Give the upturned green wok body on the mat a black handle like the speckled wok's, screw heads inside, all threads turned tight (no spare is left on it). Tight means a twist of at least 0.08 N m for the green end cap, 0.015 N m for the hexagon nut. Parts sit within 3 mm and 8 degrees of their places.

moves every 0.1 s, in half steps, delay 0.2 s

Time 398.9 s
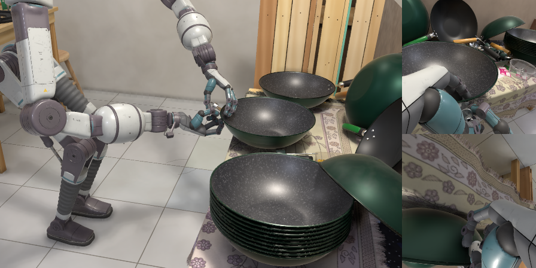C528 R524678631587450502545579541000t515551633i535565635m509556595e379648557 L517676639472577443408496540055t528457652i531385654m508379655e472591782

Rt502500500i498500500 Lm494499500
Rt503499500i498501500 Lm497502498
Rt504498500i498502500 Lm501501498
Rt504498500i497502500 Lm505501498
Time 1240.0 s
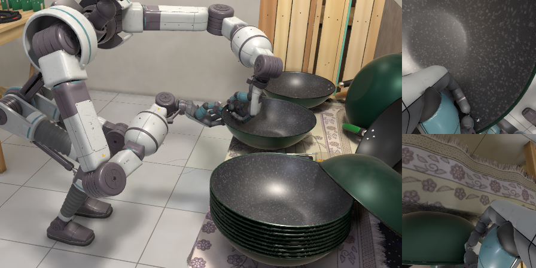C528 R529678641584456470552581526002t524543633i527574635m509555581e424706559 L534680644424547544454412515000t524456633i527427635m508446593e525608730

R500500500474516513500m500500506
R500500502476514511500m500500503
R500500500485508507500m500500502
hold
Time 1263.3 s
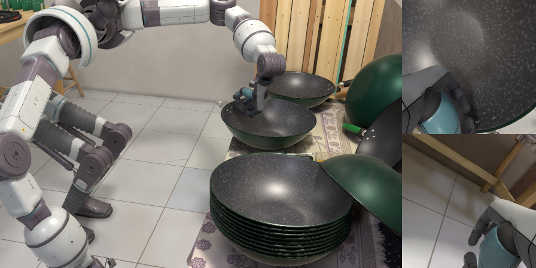C528 R456796487512599494588487455004t524541633i527576635m509554593e374645490 L544669644431546556445417500002t524458633i527426635m508446593e526590717

R500488604499506504500 L513446516490500490500
R500488604500506502500 L507440527489500486500
R500490602500508502500e512520508 L503440534489500484500
R502490602501508504500e516524509 L501442536487500484500
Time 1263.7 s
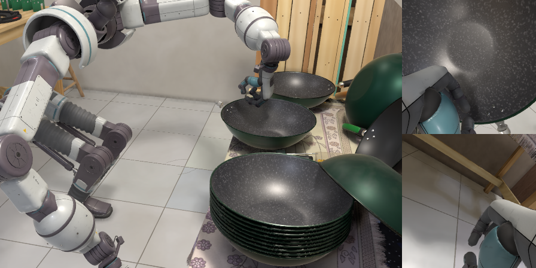C528 R456793509509599493586489450004t524541633i527576635m509554593e374647490 L547658648435556552438422506002t524458633i527426635m508446593e524583723

R502490604499508504500e516530511 L496448540487504486500
R500490604499508504500e515534515 L493454544487506488500
R502488604500506502500e518538519 L488458551487508488500
R502488602500506502500e518542521 L486460554487508486500e466498586
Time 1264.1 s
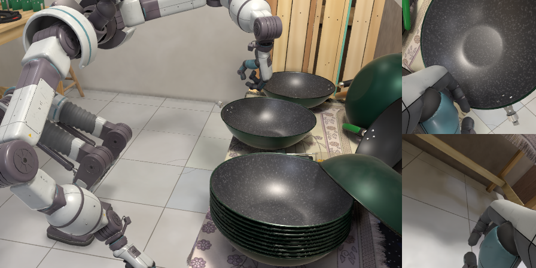C528 R456791529506600492583491445004t524541633i527576635m509554593e378653493 L547648655443566549431429514002t524458633i527426635m508446593e519576739

R500490604499508504500e521550524 L485462556487510486500e462504587
R502490604499508504500e522554530 L485464556485510489500e458498586
R502490602499508504500e523554534 L483462556485510489500
R500490600499508504500e526558538 L483464556487510488500
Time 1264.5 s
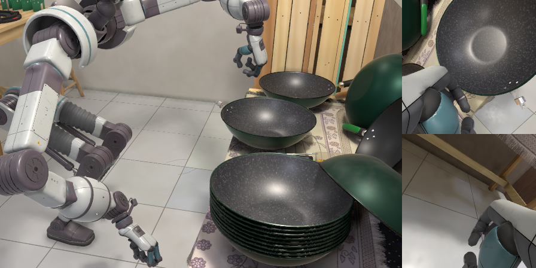C528 R456788551503600492580492441004t524541633i527576635m509554593e382664498 L544640667453576545425439526002t524458633i527426635m508446593e511575758

R500490604498508502500e527560542 L483464556487510488500
R500490604500508502500e526562548 L485466556487510488500e447518580
R500488604501508504500e527562552 L485464556485510487500e444524576
R500490602499506504500e528564558 L483466556485510489500e444534575
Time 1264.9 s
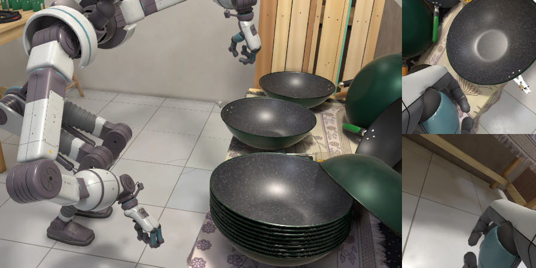C528 R456786573501600491576494436004t524541633i527576635m509554593e388676507 L541633679465585540422450538002t524458633i527426635m508446593e500576776

R502488602498506502500e529564564 L483464558487508488500e443538571
R501490596498508502500e527560564 L484468554487508488500
R500494559 L490480533493506493500
R500498520
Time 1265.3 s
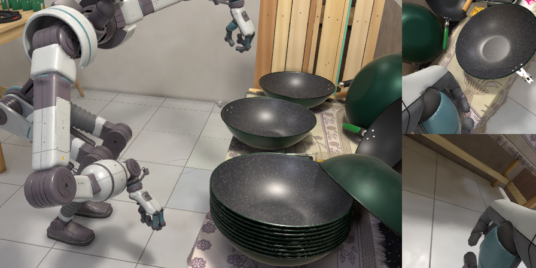C528 R456784595498600491573495432004t524541633i527576635m509554593e394690520 L538626691476592533421462548002t524458633i527426635m508446593e487583792

hold
L502502498
hold
hold
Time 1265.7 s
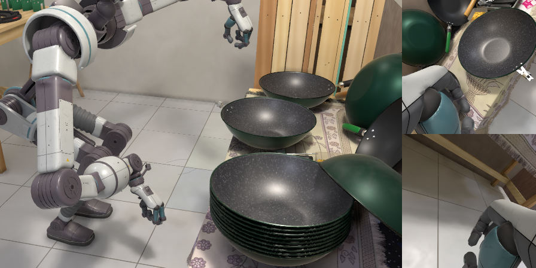C528 R456783598497600491572495431004t524541633i527576635m509554593e394691522 L538625692477592532421463550002t524458633i527426635m508446593e486583793

L500500500
L500500502
hold
hold
hold
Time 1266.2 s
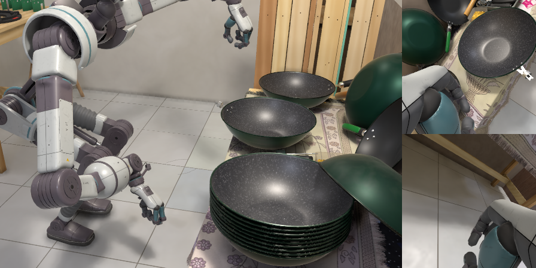C528 R456783598497600491572495431004t524541633i527576635m509554593e394691522 L538625693477592532421463549002t524458633i527426635m508446593e486583793

hold
B501498500
B503495499
B504492499
B506488498
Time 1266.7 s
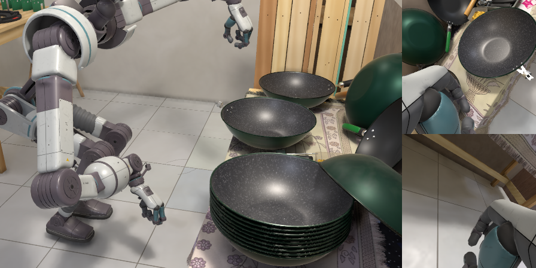C528 R456783597497600491572495431004t524541633i527576635m509554593e395691521 L538625692477592532421463550002t524458633i527426635m508446593e486583792

B508485498
B510482498
B512479497
B513476496
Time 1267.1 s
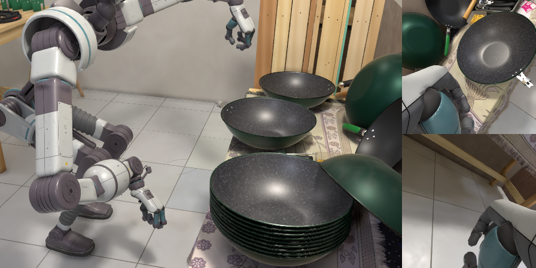C528 R458783588497600491572495431004t524541633i527576635m509554593e396691514 L541625683477592532422463550002t524458633i527426635m508446593e489583785

B514473496
B515471496
B517469496
B518467496
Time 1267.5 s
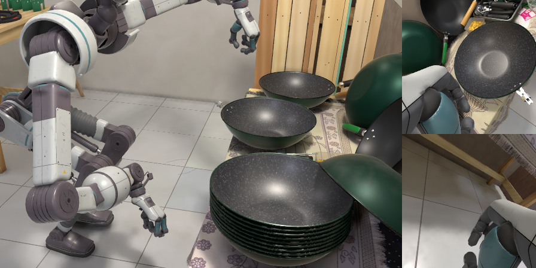C528 R460783576497600491571495430004t524541633i527576635m509554593e397691501 L544625669478592532422463551002t524458633i527426635m508446593e493583771

B519465495
B519463495
B520462495
B520461495
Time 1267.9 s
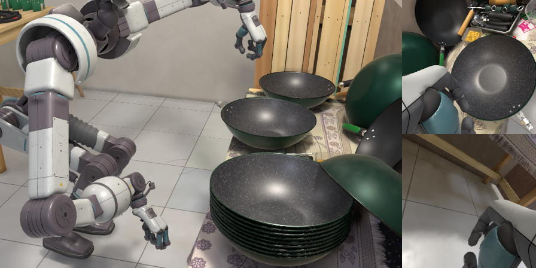C528 R463783558497600491570495429004t524541633i527576635m509554593e399691484 L548625650478592533423463552002t524458633i527426635m508446593e499583752

B520461494
B521461494
B521461494
B521461495
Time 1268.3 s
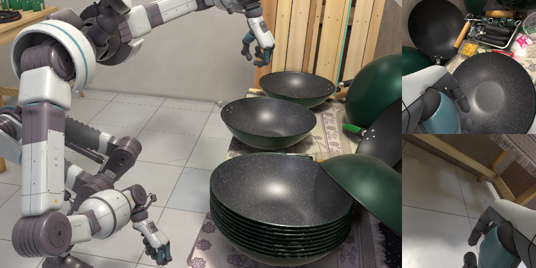C528 R467783535497600491569495428004t524541633i527576635m509554593e401691465 L553625626479592533424463553002t524458633i527426635m508446593e506583731

B520462495
B520463495
B519464495
B518465495
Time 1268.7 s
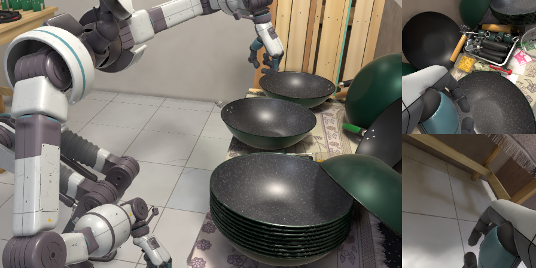C528 R469783517497600491568496427004t524541633i527576635m509554593e402691446 L557625607479592534425463554002t524458633i527426635m508446593e511583710

B517467495
B516470496
B515472496
L500500502 B514475497
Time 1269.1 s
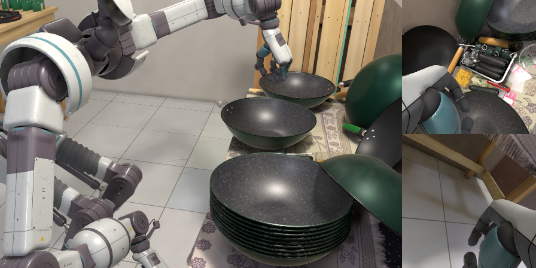C528 R471783498497600491567496426004t524541633i527576635m509554593e403691430 L560625587480592534426463556002t524458633i527426635m508446593e516583693

B512477497
B511480497
B509483497
B507487498
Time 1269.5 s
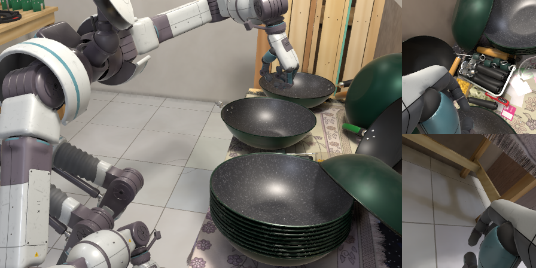C528 R473783487497600491566496425004t524541633i527576635m509554593e404691418 L562624574480592534426463556002t524458633i527426635m508446593e519583680

B505490499
B504493499
hold
hold
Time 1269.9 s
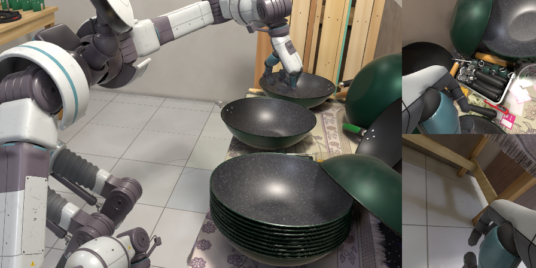C528 R473783482497600491566496425004t524541633i527576635m509554593e404691413 L563625569480592534426463557002t524458633i527426635m508446593e521583674

hold
hold
hold
hold
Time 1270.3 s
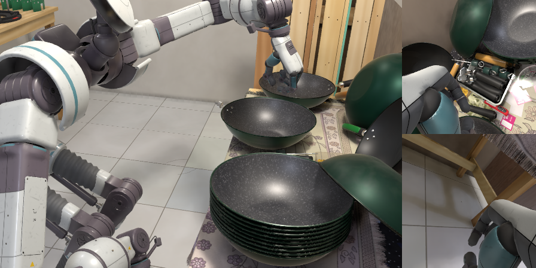C528 R473783482497600491566495425004t524541633i527576635m509554593e404691413 L563625569480592534426463557002t524458633i527426635m508446593e521583674

R500506500 L500506500e508520498
R498518500e500518500 L502518500e517560495
R498534500e502536498 L504536499e525592491
R498546500500500502500e502548498 L504550499e526606489
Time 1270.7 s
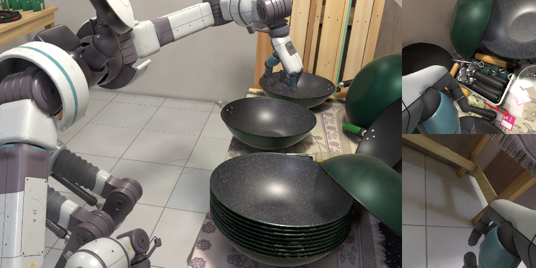C528 R473785482497600491566495425004t524541633i527576635m509554593e404693413 L563626569480592534426463557002t524458633i527426635m508446593e522589673

R500552500e502552500 L502556500e526610487
R500548500e502548500 L500550500e522596487
R500542500e504544497 L500542500e518580488
R502538500e504542497 L500536500e518570488
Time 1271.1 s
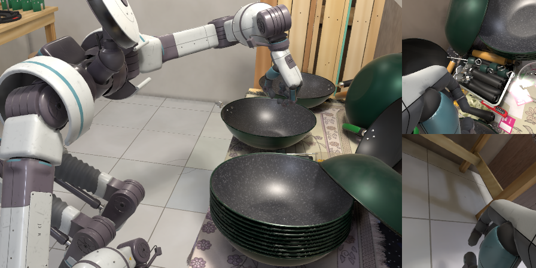C528 R472796482495600491566496425004t524541633i527576635m509554593e405704413 L564638569480592534426463557002t524458633i527426635m508446593e527612671

R502538500e504542497 L498538500e516570489
R502538500e504542497 L498538502e516570489
R502538500500500498500e504540497 L500536502e516570487
R502538500e506538499 L500536500e517570484
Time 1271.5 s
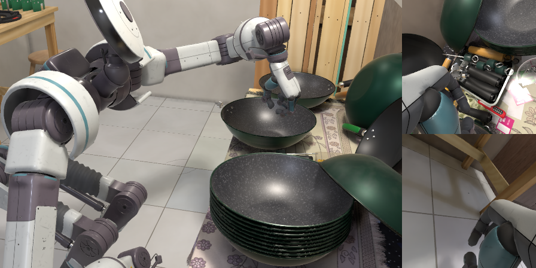C528 R473805482496600491566496425004t524541633i527576635m509554593e405713412 L564647569480592534426463557002t524458633i527426635m508446593e530627669

R502534500e505534497 L498532498e517570482
R502524500e504528497 L498524500e516564480
R500510500e502514498 Le513546483
L498502500
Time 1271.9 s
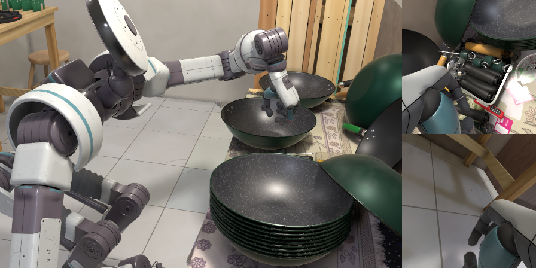C528 R473811482496600491566496425004t524541633i527576635m509554593e406720411 L564653569480592534426463557002t524458633i527426635m508446593e534642666

hold
R500502500
hold
hold
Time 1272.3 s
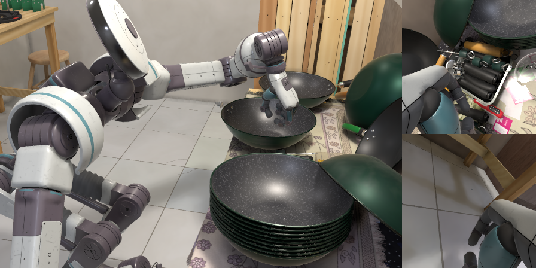C528 R473812482496600491566496425004t524541633i527576635m509554593e406721411 L563653569480592534426463557002t524458633i527426635m508446593e534645665

Re475508509
R500500502e453514520
Re444516525
Re446516525
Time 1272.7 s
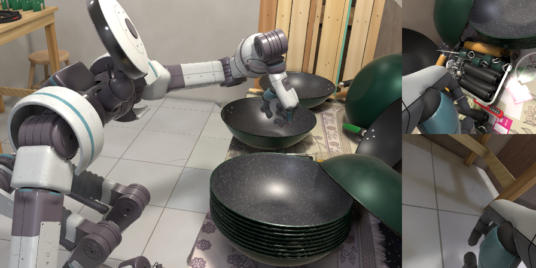C528 R473812482496600491566496425004t524541633i527576635m509554593e402722413 L563653569480592534426463557002t524458633i527426635m508446593e534645665

Re446516527
Re447514529
Re445514533
R500500502e446514535
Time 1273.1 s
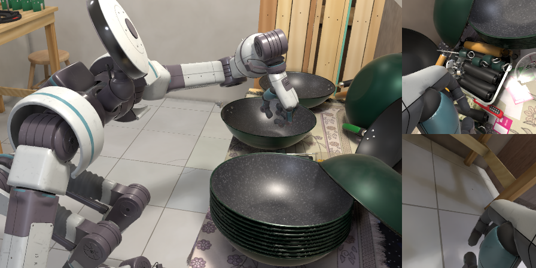C528 R473812482496600491566496425004t524541633i527576635m509554593e390725419 L563653569480592534426463557002t524458633i527426635m508446593e534645665

Re448512537
Re449512539
Re447512543
R500500500500500498500e448512545
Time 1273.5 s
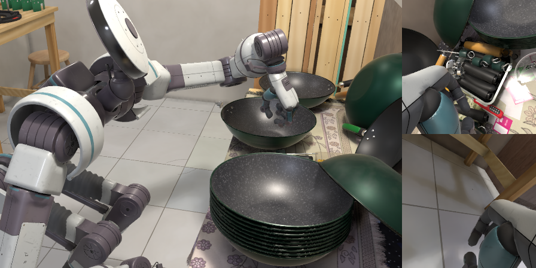C528 R473812482496600491566496425004t524541633i527576635m509554593e379728428 L563653569480592534426463557002t524458633i527426635m508446593e534645665

R500500502e451510549
Re456508545
hold
hold
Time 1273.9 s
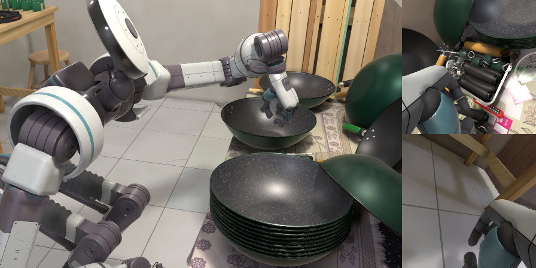C528 R473812482496600492566496425004t524541633i527576635m509554593e369731438 L563653569480592534426463557002t524458633i527426635m508446593e534645665

hold
hold
R527510474
R556520446
R568524433
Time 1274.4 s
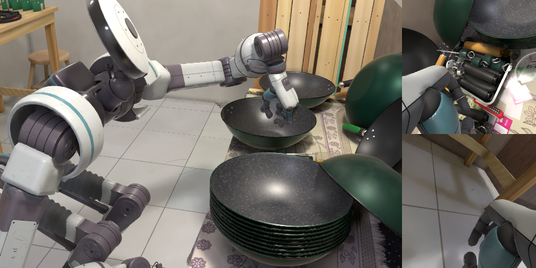C528 R473812482496600491566496425004t524541633i527576635m509554593e369731438 L563653569480592534426463557002t524458633i527426635m508446593e534645665

R567522436e544502477
R569520435e548502476 L500500500
R566522434e547502478
R566522434e545502483
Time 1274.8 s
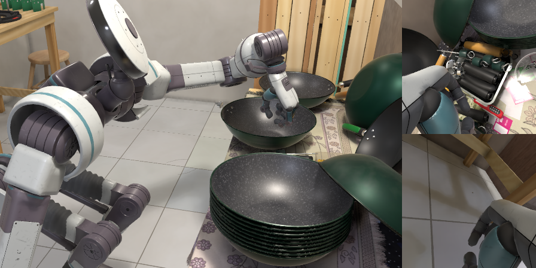C528 R488817468496600491566496425004t524541633i527576635m509554593e379732433 L563653569480592534426463557002t524458633i527426635m508446593e534645665

R567522436e546502485
R565522436e548502486
R565522436e549502488
R567520436500502500500e551502492
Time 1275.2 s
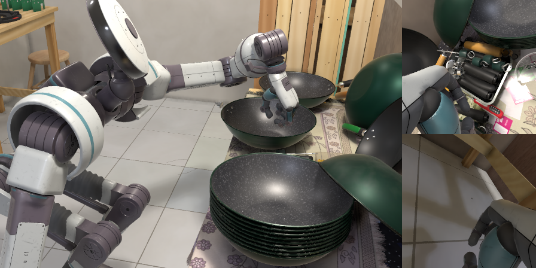C528 R502822453496600491566496425004t524541633i527576635m509554593e389732430 L563653569480592534426463557002t524458633i527426635m508446593e534645665

R562520441e550502494
R540512464
R512504487500500498500
R500498500
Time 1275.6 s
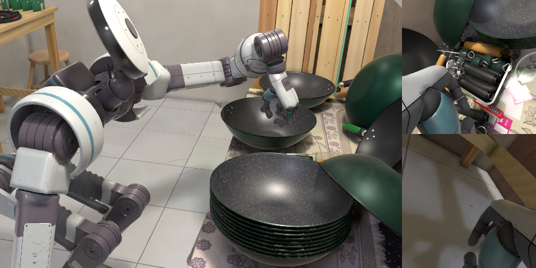C528 R515827440495600491565496424004t524541633i527576635m509554593e399733428 L563653569480592534426463557002t524458633i527426635m508446593e534645665

hold
R500500500
hold
hold
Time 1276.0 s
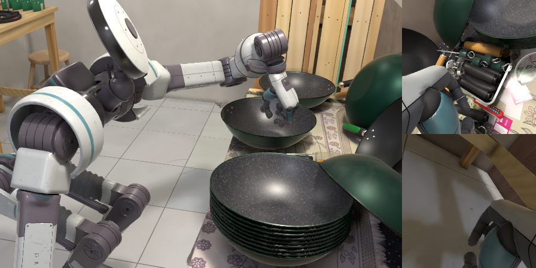C528 R516827440496600491565496424004t524541633i527576635m509554593e399733429 L563653569480592534426463557002t524458633i527426635m508446593e534645665

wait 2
R520508478498500500500
R542514455496500503500
R552514445497500505500e552498494
R552514445496500503500e551496492
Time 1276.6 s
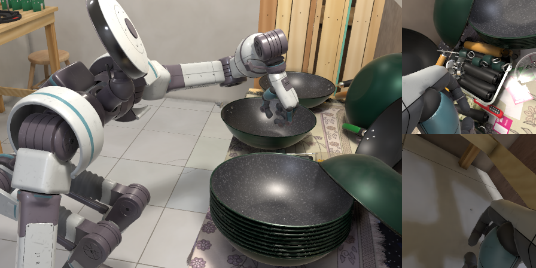C528 R522829433495599489565495424004t524541633i527576635m509554593e403733429 L563653569480592534426463557002t524458633i527426635m508446593e534645665

R550514445496500503500e550496496
R550514445496500503500e551498500
R550512445496500503500e551496500
R550512443e551494500
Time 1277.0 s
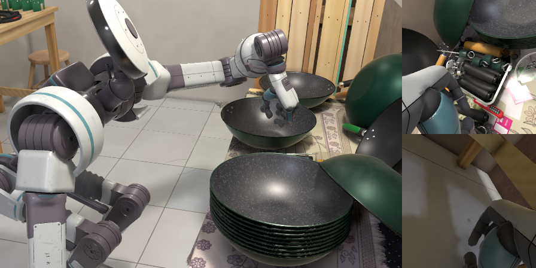C528 R533833421492599487565495424004t524541633i527576635m509554593e414732428 L563653569480592534426463557002t524458633i527426635m508446593e534645665

R550508445498500500500e551492500
R547504448e547492499
R500500500500500500500
hold
